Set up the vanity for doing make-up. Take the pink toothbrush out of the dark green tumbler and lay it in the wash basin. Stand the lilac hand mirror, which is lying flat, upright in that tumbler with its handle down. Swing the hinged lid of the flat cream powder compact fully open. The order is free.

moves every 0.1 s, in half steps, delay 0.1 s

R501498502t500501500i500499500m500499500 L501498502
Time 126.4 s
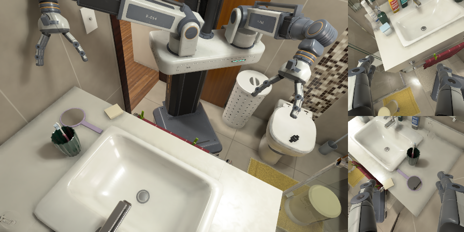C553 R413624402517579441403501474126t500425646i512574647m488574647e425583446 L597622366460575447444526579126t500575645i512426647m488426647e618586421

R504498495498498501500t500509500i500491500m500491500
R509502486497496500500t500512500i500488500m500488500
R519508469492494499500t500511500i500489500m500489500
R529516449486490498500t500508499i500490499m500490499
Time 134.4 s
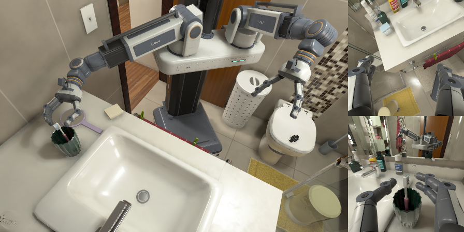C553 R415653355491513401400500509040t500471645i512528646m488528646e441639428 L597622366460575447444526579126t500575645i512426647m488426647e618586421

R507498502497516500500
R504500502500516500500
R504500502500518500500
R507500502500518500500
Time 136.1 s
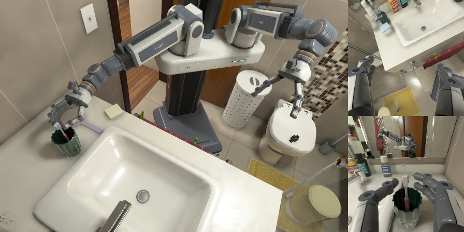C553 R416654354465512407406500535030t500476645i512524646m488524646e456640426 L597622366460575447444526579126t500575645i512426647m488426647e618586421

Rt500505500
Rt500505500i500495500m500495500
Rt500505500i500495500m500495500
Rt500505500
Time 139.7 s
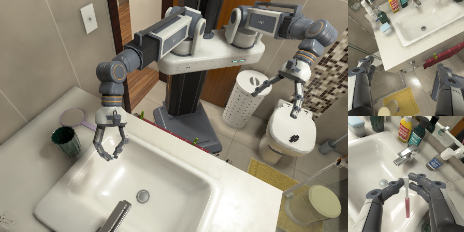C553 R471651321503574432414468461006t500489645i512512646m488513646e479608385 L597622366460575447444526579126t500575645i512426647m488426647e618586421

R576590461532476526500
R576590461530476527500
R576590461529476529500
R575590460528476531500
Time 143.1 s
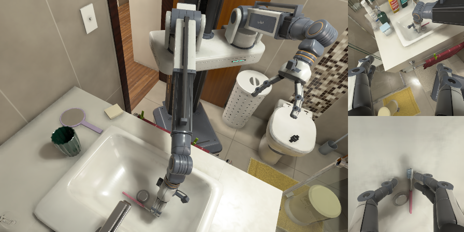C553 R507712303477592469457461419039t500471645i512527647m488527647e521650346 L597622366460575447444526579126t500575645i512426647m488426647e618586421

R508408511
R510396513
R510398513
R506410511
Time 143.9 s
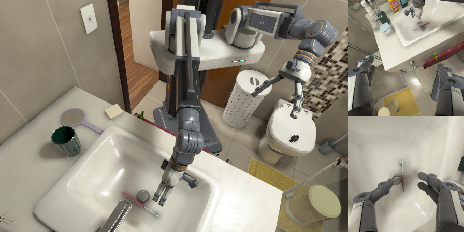C553 R510682307477592469457461419050t500466645i512533647m488533647e523624351 L597622366460575447444526579126t500575645i512426647m488426647e618586421

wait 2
Rt500498501i500502501m500502501
Rt500488504i500512503m500512503
Rt500475504i500526503m500525503
Rt500465500i500535500m500535500
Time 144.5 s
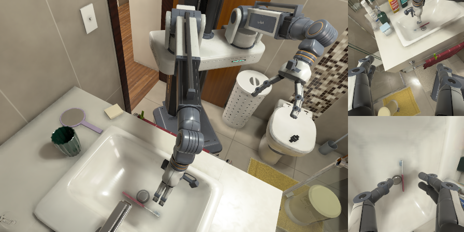C553 R510681307476592469457461419063t500459648i512539649m488540649e523623351 L597622366460575447444526579126t500575645i512426647m488426647e618586421

Rt500469496i500526498m500526498
Ri500518496m500518496
hold
hold
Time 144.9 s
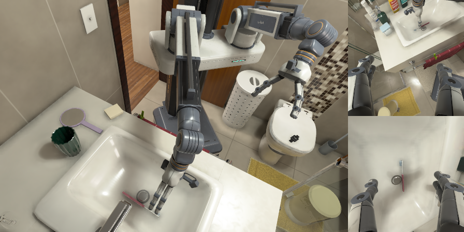C553 R510681307476592469457461419126t500426646i512571648m488571647e523623351 L597622366460575447444526579126t500575645i512426647m488426647e618586421

Rt500499500
R498496507499504498500t500509500i500492500m500492500 Lt500492500i500509500m500509500
R492494513499510496500t500513500i500488500m500488500 Lt500488500i500512500m500512500
R485490526500522493500t500512500i500488500m500488500 Lt500489500i500511500m500511500
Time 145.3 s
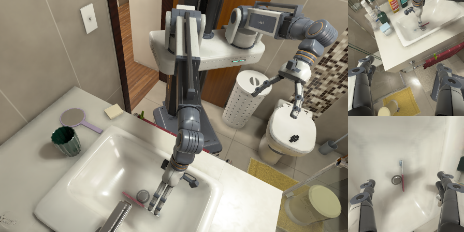C553 R510681307477592469456461419126t500426646i512572647m488572647e523623351 L597622366460575447444526579126t500573646i512428647m488428647e618586421

R474484542497536490500t500509500i500489500m500489500 Lt500491500i500511500m500511500
R466482552496548488500t500507500i500489500m500489500 Lt500493500i500511500m500511500
R463480557497554485500t500506500i500489500m500488500 Lt500494500i500511500m500511500
R461480559497556485500t500506500i500489500m500489500 Lt500494500i500511500m500511500
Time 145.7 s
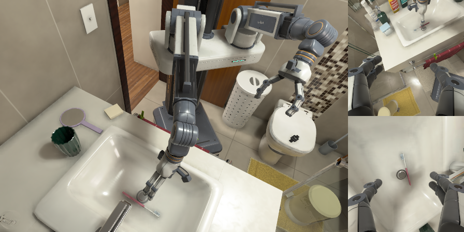C553 R504679316476593474432464436096t500441646i512554647m488554647e518620358 L597622366460575447444526579097t500559646i512445647m488445647e618586421

R462480560495556486500t500507500i500489497m500488496 Lt500494500i500511500m500511500
R461480561495556486500t500508499i500489492m500488491 Lt500493500i500511500m500511500
R462480560496556488500t500508500i500488487m500487486 Lt500492500i500511500m500511500
R460480560496556488500t500509497i500488486m500489487 Lt500491500i500512500m500512500
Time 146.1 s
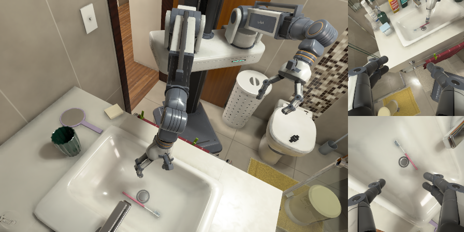C553 R495675328477595480409471471072t500450646i512540642m488538641e511616366 L597622366460575447444526579077t500552646i512458647m488458647e618586421

R461482559496556488500t500509494i500489491m500490492 Lt500491500i500512500m500512500
R457484559496556488500t500509491i500491496m500497497 Lt500491500i500505500m500505500
R454488556497556490500t500511487i500497499m500496499 Lt500491500i500506500m500506500
R452490553497556490500t500511489i500497500m500497500 L494496499500502503500t500489500
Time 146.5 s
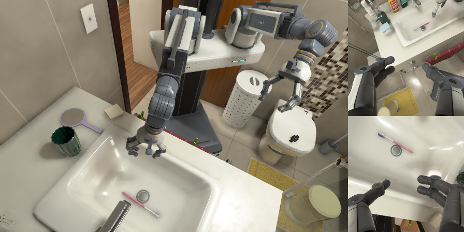C553 R487672341478597486403480511049t500461639i512527631m488528631e503613374 L597622366460575447444526579056t500541646i512469647m488469647e618586421

R449492552497556490500t500509493 L484494495499502508500t500499499i500502499m500502499
R446494552496556491500t500507498m500498500 L464490485500506520500t500491498i500509498m500509498
R445498550496556491500t500499503i500495498m500496498 L439484475501510532500t500496500i500501500m500501500
R446500548497556492500t500494503i500499500m500499500 L419480465502512543500t500492499i500505499m500505499
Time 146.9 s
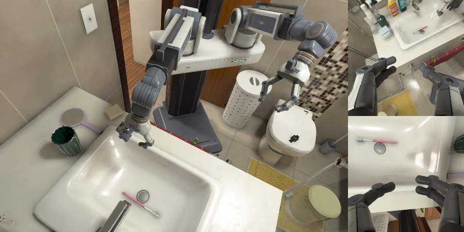C553 R476671351481598491414488549036t500472630i512525631m488526631e493612381 L591621364451570448445521581042t500533645i512474646m488474646e617587417

R444502546497558492500t500502499 L405478459504512552500t500483495i500510497m500510497
R442502546497558492500i500502501 L398476456506512555500t500499500i500497500m500497500
R442502546497556492500 L395474456508512558500
R442502546500556493500t500502499i500501500 L394474454511510559500i500492502m500492502
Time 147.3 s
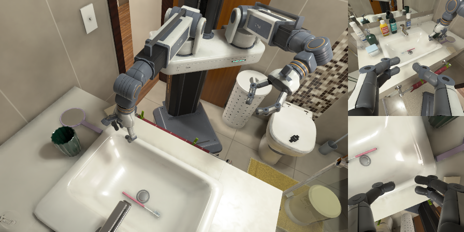C553 R464672361485599496441494580035t500473630i512524631m488525631e482612387 L570616355425550456448498586028t500523644i512478645m488478645e613594404

R442502546500558493500 L394476454516508558500
R442502546498558494500 L392478455519508556500
R443504547498556494500 L392476455522506556500
R443504544498556494500 L392476455524504557500
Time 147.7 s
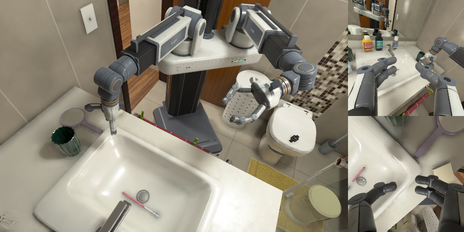C553 R452673370489599500479497598034t500474629i512525631m488525631e469613392 L547611345408520466461468586040t500529645i512472646m488472646e602604389

R441506541498558494500 L392476455526504555500
R438510541499558496500 L396478457528504551500
R436516538501556494500 L405480463529502546500
R432522536501550494500 L425484473525500537500
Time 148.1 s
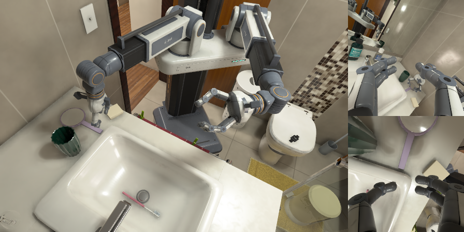C553 R439675379494600503520499598034t500474629i512525631m488525631e456615397 L525606336405491470481441578040t500529645i512472646m488472646e584614378

R426530535500542497500 L450488482516500525500
R434528529500528500500 L474492492508500514500
R453520520500512500500 L490494497
R474510512
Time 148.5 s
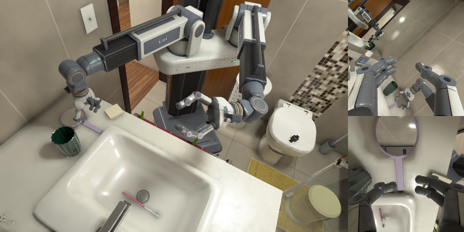C553 R425682385498600504545498589034t500474629i512525631m488525631e443620400 L515604332407479469492431571040t500529645i512472646m488472646e577617375

R490502507
hold
hold
hold
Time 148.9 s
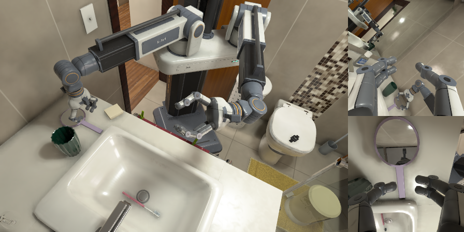C553 R423683386498600504545497589034t500474629i512525631m488525631e442620401 L515603332407479469491431572040t500529645i512472646m488472646e577617375

hold
hold
R503496500 L505494504
hold
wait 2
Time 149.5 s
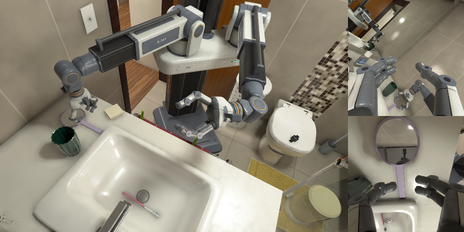C553 R423683386498600504545497589034t500474629i512525631m488525631e442620401 L516603332407479469491431572040t500529645i512472646m488472646e577616375

R499508498499500498500t500501500i500499500m500499500
R498520494t500505499i500496499m500496499
R494532489498498497500t500502499i500498499m500498499
R493540488498498497500t500505498i500495498m500495498
R494536492498498497500t500499501i500500501m500501501
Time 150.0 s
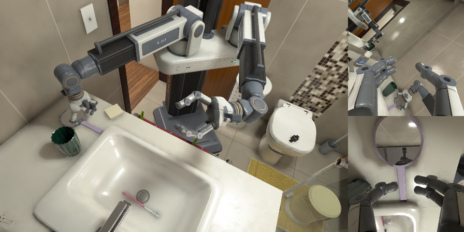C553 R422688384500600503544498590028t500477629i512523630m488522630e439626399 L516603332407479469491431572040t500529645i512472646m488472646e577616375

R499530496i500501501m500501501
R500520500
R501514502
R501506502
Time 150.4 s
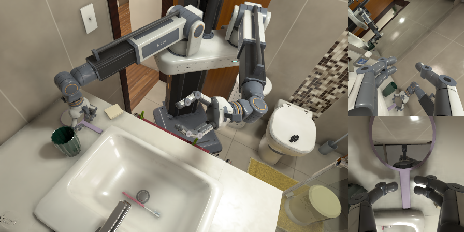C553 R421694383501600502543498590029t500476630i512523631m488522631e438630398 L516603332407479469491431572040t500529645i512472646m488472646e577616375

R501504502
R501502502
R501502502
hold
